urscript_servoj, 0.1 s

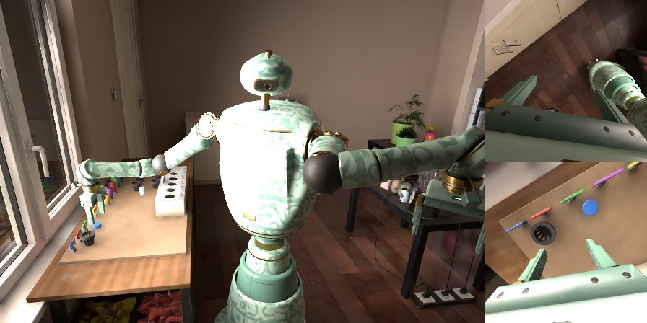R joints 24 47 11 68 82 -123 76, 411 -606 118, -1 0 -100, -84 -54 1, 76. L joints 104 13 73 113 33 127 7, 213 580 392, 0 0 -100, 0 -100 0, 110. Torso joints 322. Base. Camera 951 556 772, -76 -56 -33, -60 80 1
servoj([0.4265, 0.8217, 0.1971, 1.1919, 1.4304, -2.1423, 1.3274]) # right
rq_move(78) # right
servoj([1.8078, 0.2307, 1.2768, 1.9654, 0.5819, 2.2178, 0.1217]) # left
rq_move(0) # left
set_torso([0.322])
set_base([0.000, 0.000, 0.0000])

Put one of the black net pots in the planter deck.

servoj([0.6236, 0.7650, 0.0657, 0.9900, 1.2901, -2.0189, 1.0895]) # right
servoj([1.8061, 0.2308, 1.2782, 1.9657, 0.5838, 2.2178, 0.1220]) # left
set_base([0.000, 0.000, 0.0004])
